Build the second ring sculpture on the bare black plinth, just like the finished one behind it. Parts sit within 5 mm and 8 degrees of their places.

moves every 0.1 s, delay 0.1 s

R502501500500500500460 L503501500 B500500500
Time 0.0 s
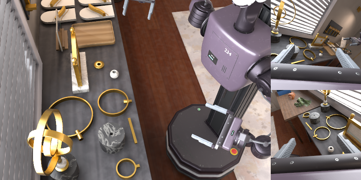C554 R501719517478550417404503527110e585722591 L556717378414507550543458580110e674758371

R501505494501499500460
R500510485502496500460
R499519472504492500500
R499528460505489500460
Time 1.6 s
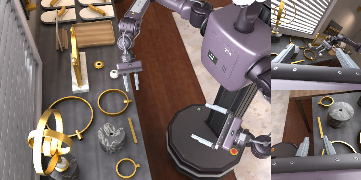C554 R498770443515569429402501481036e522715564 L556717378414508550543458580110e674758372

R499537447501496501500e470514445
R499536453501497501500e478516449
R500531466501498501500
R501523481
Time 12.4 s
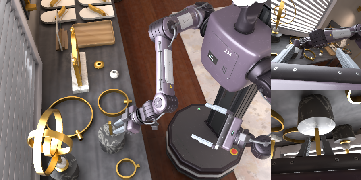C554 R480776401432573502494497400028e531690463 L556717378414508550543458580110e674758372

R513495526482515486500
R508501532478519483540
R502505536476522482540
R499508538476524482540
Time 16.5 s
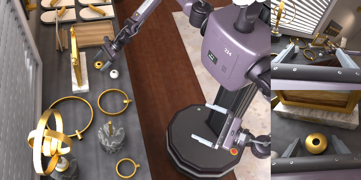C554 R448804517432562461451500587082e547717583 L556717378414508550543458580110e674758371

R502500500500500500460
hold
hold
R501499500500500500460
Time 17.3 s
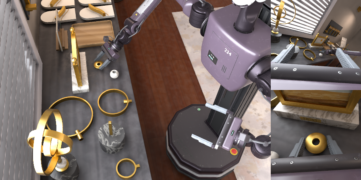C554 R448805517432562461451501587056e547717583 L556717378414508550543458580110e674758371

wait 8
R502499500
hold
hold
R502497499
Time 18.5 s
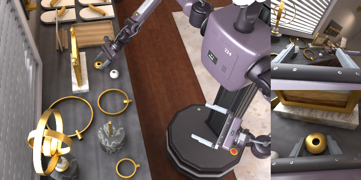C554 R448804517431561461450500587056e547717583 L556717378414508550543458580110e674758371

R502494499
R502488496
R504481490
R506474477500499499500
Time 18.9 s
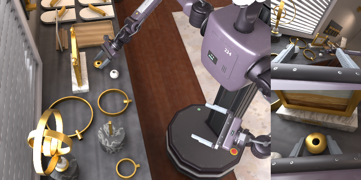C554 R448801516431561461450500587056e548717584 L556717378414508550543458580110e674758371

R508469465
R510467454501498500500
R512468448501497500500
R513470444500496499500
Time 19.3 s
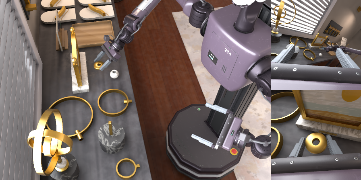C554 R451788499433562460449500586056e547717583 L556717378414508550543458580110e674758371

R513472442500496499500
R513472441500496500500
R514472440499495500500
R514472439499494500500
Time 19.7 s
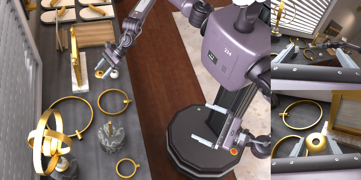C554 R457775474436563456443500582056e534714575 L556717378414508550543458580110e674758371

R514473440499494500500e463488461
R515475439499494500500e466485457
R515476439499494501500e469485454
R516477438499495501500
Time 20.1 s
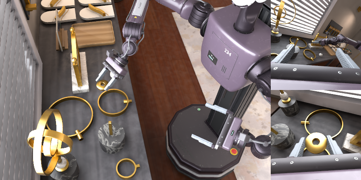C554 R462764447440562449436501577056e519709559 L556717378414508550543458580110e674759371

R516478438500495500500
R516480439500496500500
R515483440500497500500
R514488445500497501500e491491448
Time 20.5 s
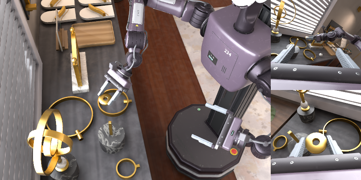C554 R468755421443561445431501573056e508702537 L556717378414508550543458580110e674759371

R513492452e495494453
R511499462500499500500
R509506472501499500500
R506508485
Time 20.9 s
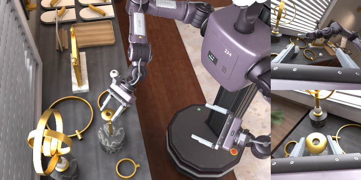C554 R472753401444562444429501571056e506699516 L556717378414508550543458580110e674758372

R504507494
R502505499
hold
hold
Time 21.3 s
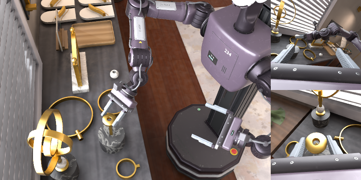C554 R473755399444561444429500571056e506700511 L556717378414508550543458580110e674758372

hold
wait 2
R503501500
R503503500500500499500
R502505500
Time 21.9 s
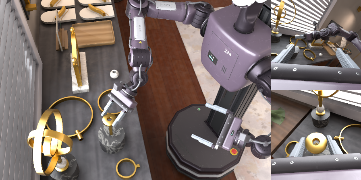C554 R473756399445562444429500571056e506700511 L556717378414508550543458580110e674758372

R502505500
R502504500
R502504499
R502504499
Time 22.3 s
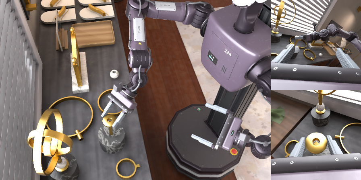C554 R473758399445562444429501571056e506701511 L556717378414508550543458580110e674758372

R503505500
R503505500
R502504500
R502502500
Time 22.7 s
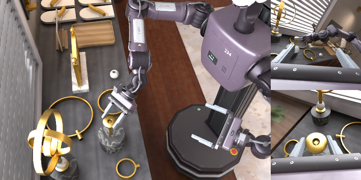C554 R473760399445562444429501570056e506702511 L556717378414508550543458580110e674758372

hold
hold
R502506499
R502514499
R502523500
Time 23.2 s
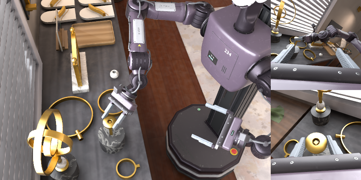C554 R473761399445562444429501571056e506703511 L556717378414508550543458580110e674758372

R502528500
R502531500
R502530500
R502527500
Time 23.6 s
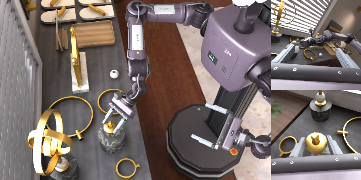C554 R473773399445562444429501571056e505708511 L556717378414508550543458580110e674758372

R502523500e499510496
R503517500
R502511500
R502506500
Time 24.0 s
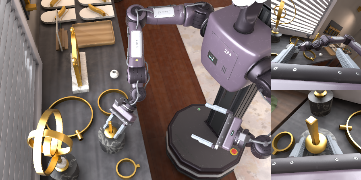C554 R473783398445562444429501570056e505712509 L556717378414508550543458580110e674759371

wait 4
R502501500
hold
hold
R502501500500501500520
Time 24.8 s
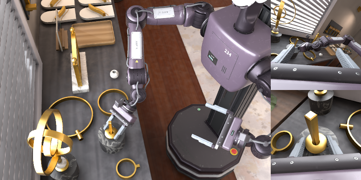C554 R473785399445562444429501570056e505713509 L556717378414508550543458580110e674759371

hold
hold
hold
hold
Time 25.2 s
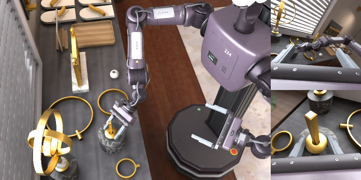C554 R473785399444562444430501571065e505713509 L556717378414508550543458580110e674759371

hold
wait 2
R503499501
R504497503
R507494506
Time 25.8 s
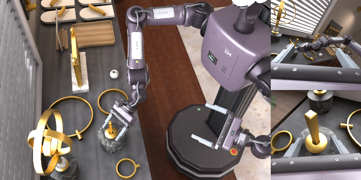C554 R473785399445562444430501571076e505713509 L556717378414508550543458580110e674759371

R509491510
R512488516
R512487524499501499500
R511488534
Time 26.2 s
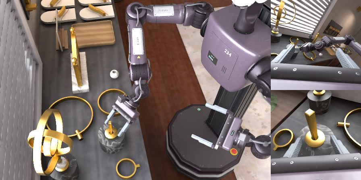C554 R477781404445562444430501571076e505711514 L556717378414508550543458580110e674759371

R509490543499502499496
R505494552498503499500
R502498558498504498500e516500560
R500501561499504499500e521502561
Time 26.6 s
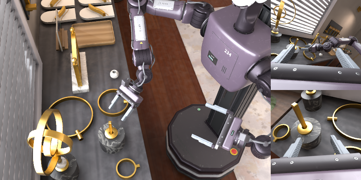C554 R480777422444561444432504573076e507710533 L556717378414508550543458580110e674759371

R499503563500504499500e529506562
R499506564502504500500e534508559
R499507564503505501500
R499508564503506501500
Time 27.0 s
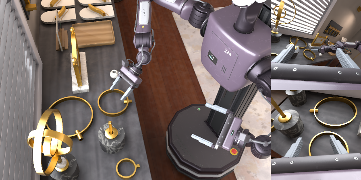C554 R479778450441562448436505577072e519711561 L556717378414508550543458580110e674759371

R499508565503506501500
R499509564502506501500
R500510563501506501500
R498513559501506501500
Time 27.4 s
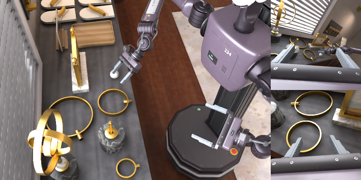C554 R478781478436563455443501582072e544717582 L556717378414508550543458580110e674759371

R497516551500506501500e538503513
R496518533500504501500
R495517516500502501500
R498511505
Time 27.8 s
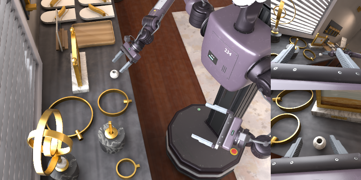C554 R476787499432562460449500586072e563718589 L557717378414508550543458580110e674759371

hold
R502500499
hold
R501502500
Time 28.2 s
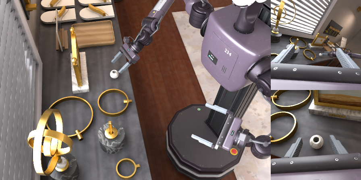C554 R475790500432562461450500587072e562718589 L556717378414508550543458580110e674759371

R499508498
R497515496500501500500e470494492
R495519496e467496489
R494521495e467499488
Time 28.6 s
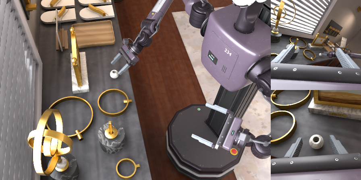C554 R474794500432562461450500587072e558717588 L556717378414508550543458580110e674758371

R495519496e468500488
R496518497
R497514497
R498508498
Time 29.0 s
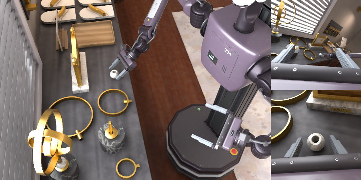C554 R471802498432562461451500587072e548716584 L556717378414508550543458580110e674758371

R500504499
hold
hold
R502499500500500501460
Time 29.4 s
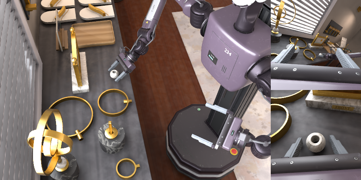C554 R470805497432562461451500587072e545717583 L556717378414508550543458580110e674758371

R502499500500500501460
R502500500500500500460
hold
R501500500500500500460
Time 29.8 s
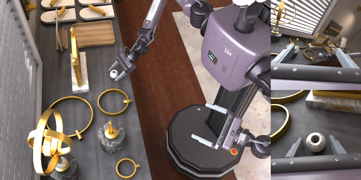C554 R470805498431562461451500587061e545716583 L556717378414508550543458580110e674758371

R502500500500500500460
R502500500500500500490
R502500499500500500490
R502500499500500501490
hold
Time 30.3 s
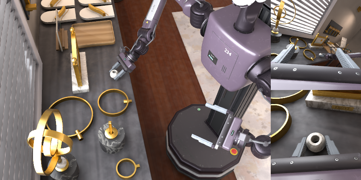C554 R470804498432562461451500587046e545716583 L556717378414508550543458580110e674758371

hold
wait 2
R501499500
R501496499
R501489497
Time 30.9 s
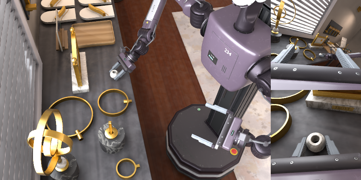C554 R470804497431561461451500587046e545716583 L556717378414508550543458580110e674758371

R502482492500499500500
R502474481500497500500
R501468469500496500500
R500465457499495500500
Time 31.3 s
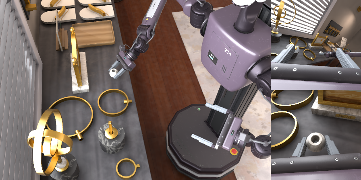C554 R470795491432561459448500586046e547716583 L556717378414508550543458580110e674758371

R500466450499494500500
R501467446500494500500
R502468444500494500500
R502468443500494500500
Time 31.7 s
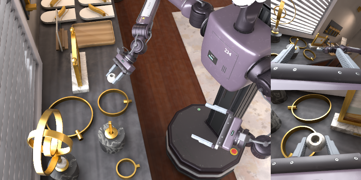C554 R470780469436561453441501581046e535716577 L556717378414508550543458580110e674758371

R503469443500494500500e459490458
R504470442500495500500e461484452
R505472442500496500500
R505473441500496500500
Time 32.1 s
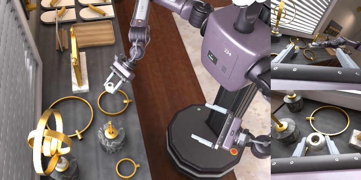C554 R470767444440561448435501576046e518711559 L556717378414508550543458580110e674758371

R505475441500497500500
R505477442501498500500
R506479443501498500500
R506484447500498500500
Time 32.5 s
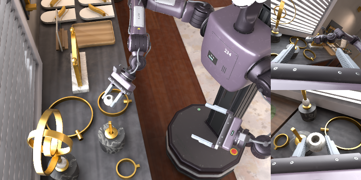C554 R471757419443562446432500573046e507705534 L556717378414508550543458580110e674759371

R505490455e497495458
R504497465
R503502474
R503506485
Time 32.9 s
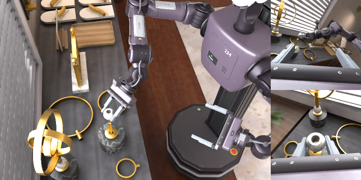C554 R472753401443562445431500572046e506701514 L556717378414508550543458580110e674759371

R502507494
hold
hold
R503500500
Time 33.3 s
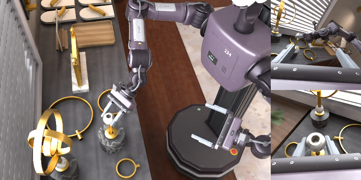C554 R472756398443562445431500572046e506703510 L556717378414508550543458580110e674759371

hold
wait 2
R502500500500499501500
R503502500
R503504500
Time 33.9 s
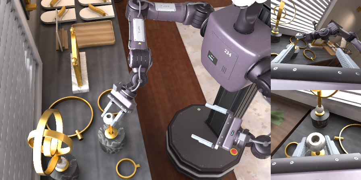C554 R472756398443561445430500572046e506703510 L556717378414508550543458580110e674759371

R503505500
R502506500
R502506500
R502506500
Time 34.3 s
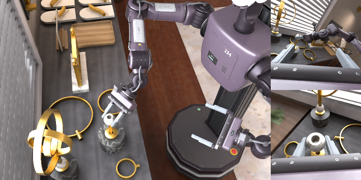C554 R473758398443561445430500571046e506704511 L556717378414508550543458580110e674759371

R502505500
R502504500
hold
hold
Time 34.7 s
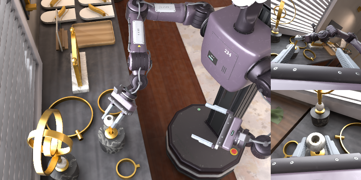C554 R472760398443561445430500571046e505705511 L556717378414508550543458580110e674759371

hold
R502505500
R502511500
R502519500
R503524499
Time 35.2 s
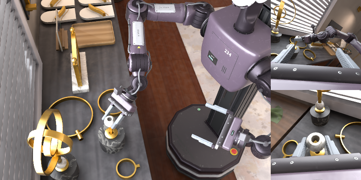C554 R472763398443561445430500571046e505706511 L556717378414508550543458580110e674759371

R503527499
R502525500
R502523500
R502519500
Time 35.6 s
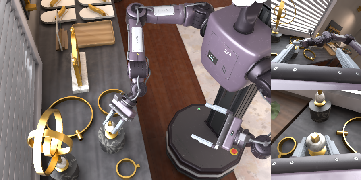C554 R472774398443561445430500571046e505711510 L556717378414508550543458580110e674759371

R503515500
R502511500
R502505500
hold
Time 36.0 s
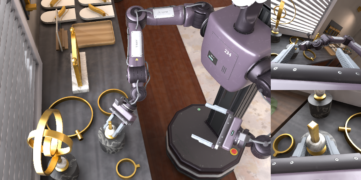C554 R473781398443561445430500571046e505714510 L556717378414508550543458580110e674759371

hold
hold
R502500499500500500520
hold
hold
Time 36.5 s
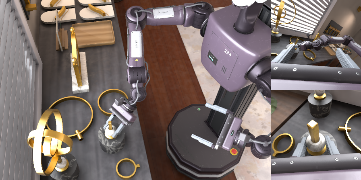C554 R473781398443561445430500571046e505714510 L556717378414508550543458580110e674759371

hold
hold
hold
hold
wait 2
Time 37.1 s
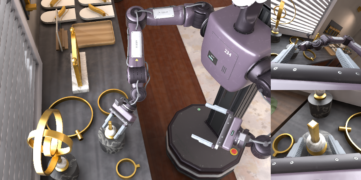C554 R473781398443561444430500571066e505714510 L556717378414508550543458580110e674759371

hold
R503498502
R506495504
R509492508
R511489511500499500500e499494512
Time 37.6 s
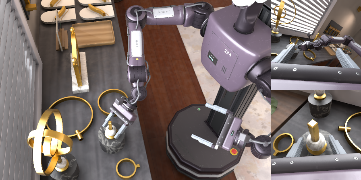C554 R473780399444561444430500571066e505714511 L556717378414508550543458580110e674759371

R512485516499497500500
R511484520500494500470
R499487526500489499500
R486492529499485499500
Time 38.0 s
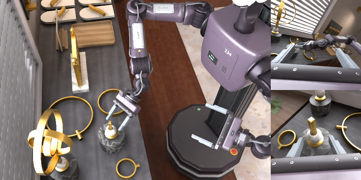C554 R478774406446561441427500568066e505710520 L556717378414508550543458580110e674758372

R474500528500486499500
R467506524501490500500
R462514519501494500500
R460522514501496500500
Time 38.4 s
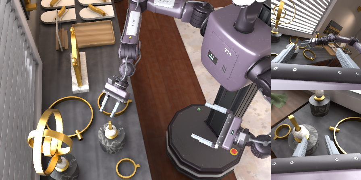C554 R467773418459561432415501553038e508710537 L556717379414508550543458580110e674758372

R460529508501497501500
R466533502500498501500
R478529498
R490521496
